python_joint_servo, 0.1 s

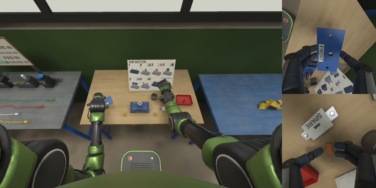R joints -6 27 51 -31 -102 -53, 571 -228 22, 0 1 -100, 52 86 1, 24, tips 0 -22 130, 12 20 130, -12 20 130. L joints 4 -14 120 -19 -50 -152, 499 282 172, 32 5 -95, 85 42 31, 53, tips 0 35 145, 12 -35 146, -12 -35 146. Torso joints 816. Base. Head 0 58. Camera 103 0 927, 53 0 -85, 0 -100 0
right.servo_j([-0.098, 0.463, 0.885, -0.548, -1.773, -0.923])
right.gripper.move(0.024)
right.move_thumb(0.000, -0.022, 0.130)
right.move_index(0.012, 0.020, 0.130)
right.move_middle(-0.012, 0.020, 0.130)
left.servo_j([0.070, -0.246, 2.093, -0.333, -0.877, -2.650])
left.gripper.move(0.053)
left.move_thumb(0.000, 0.035, 0.145)
left.move_index(0.012, -0.035, 0.146)
left.move_middle(-0.012, -0.035, 0.146)
torso.move(0.816)
base.move(0.000, 0.000, 0.000)
head.move(-0.001, 1.014)

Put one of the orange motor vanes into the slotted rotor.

right.servo_j([-0.100, 0.474, 0.842, -0.548, -1.747, -0.903])
left.servo_j([0.070, -0.246, 2.095, -0.333, -0.878, -2.650])
left.gripper.move(0.039)
left.move_thumb(0.000, 0.015, 0.140)
left.move_index(0.012, -0.017, 0.142)
left.move_middle(-0.012, -0.017, 0.143)
